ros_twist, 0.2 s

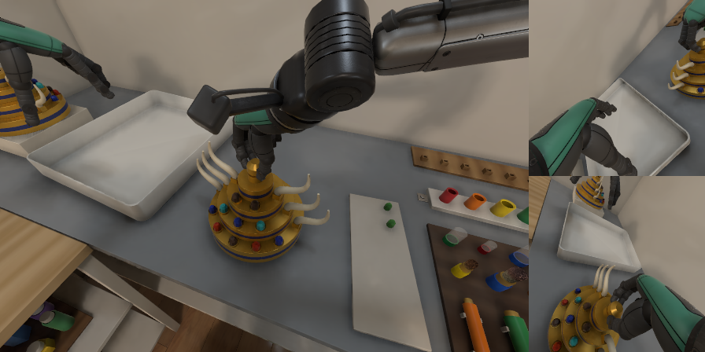R 463 -5 158, 1 1 -100, 87 49 1, 21, tips 15 28 124, 24 64 125, 6 65 124, -10 40 59, -21 39 54. L 561 303 224, 0 0 -100, -79 61 0, 96, tips 15 12 123, 21 -106 124, 4 -106 125, -13 -107 122, -28 -104 102. Base. Head -3 31. Camera 198 -5 406, 70 -4 -71, -5 -100 1

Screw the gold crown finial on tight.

right_twist: {linear: {x: 0.000, y: 0.001, z: 0.003}, angular: {x: 0.00, y: 0.01, z: -0.97}}
right_gripper: {position: 0.007}
right_thumb: {thumb_x: 0.000, thumb_y: 0.000, thumb_z: 0.000}
right_index: {index_x: 0.000, index_y: 0.000, index_z: 0.000}
right_middle: {middle_x: 0.000, middle_y: 0.000, middle_z: 0.000}
right_ring: {ring_x: 0.000, ring_y: 0.000, ring_z: 0.000}
right_little: {little_x: -0.001, little_y: 0.005, little_z: -0.006}
left_twist: {linear: {x: 0.000, y: 0.000, z: 0.000}, angular: {x: 0.00, y: 0.00, z: 0.00}}
left_gripper: {position: 0.096}
left_thumb: {thumb_x: 0.000, thumb_y: 0.000, thumb_z: 0.000}
left_index: {index_x: 0.000, index_y: 0.000, index_z: 0.000}
left_middle: {middle_x: 0.000, middle_y: 0.000, middle_z: 0.000}
left_ring: {ring_x: 0.000, ring_y: 0.000, ring_z: 0.000}
left_little: {little_x: 0.000, little_y: 0.000, little_z: 0.000}
cmd_vel: {linear: {x: 0.000, y: 0.000}, angular: {z: 0.00}}
head: {pan: 0.00, tilt: 0.00}
